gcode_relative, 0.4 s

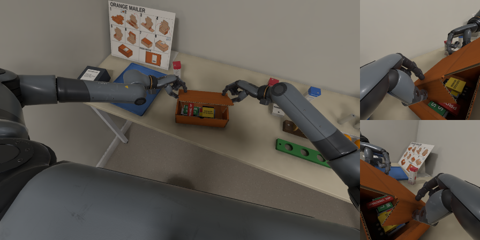R 587 -111 123, -9 55 -83, 78 56 28, 10, tips 17 30 124, 25 68 125, 6 44 73, -13 41 66. L 563 108 124, -1 -56 -83, -86 43 -28, 10, tips 16 -31 124, 26 -71 125, 6 -44 74, -13 -40 65. Base. Camera 116 14 671, 49 10 -87, 21 -98 0

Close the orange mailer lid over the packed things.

T1 G91 G1 X-10.4 Y-1.3 Z-15.5 A-8.8 B10.7 C2.6 S8.1
T2 G91 G1 X-10.2 Y2.3 Z-14.8 A7.0 B11.4 C-1.3 S7.7
